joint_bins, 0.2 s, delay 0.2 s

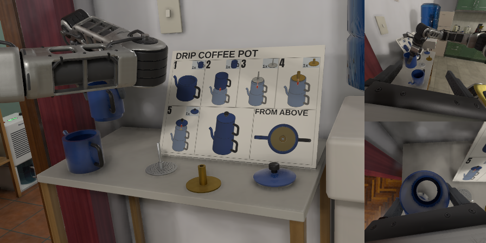R joints 81 48 -70 107 -111 90 52, 513 -200 184, 41 2 -91, 5 -100 0, 91. L joints 43 33 -13 117 -74 76 -36, 394 66 331, 5 -97 -24, -99 -1 -17, 110. Torso joints 418. Camera -447 -728 418, 91 30 -30, 28 -95 -11

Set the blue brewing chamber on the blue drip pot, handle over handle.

123 130 127 144 129 122 119 188 127 128 128 129 128 128 128 255 129
